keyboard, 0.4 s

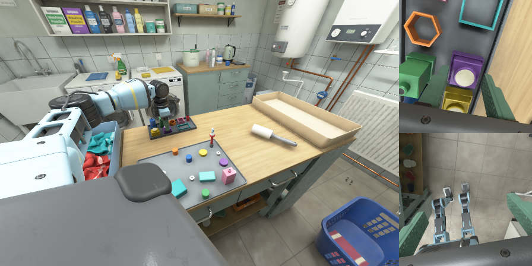R 327 128 -44, 0 100 0, 68 0 -73, 110. L -184 425 605, 1 100 0, 39 0 -92, 46. Base. Head 47 38. Camera 471, 0 62 79, 100 0 0

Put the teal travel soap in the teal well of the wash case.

L> d39 r53 s55 e3
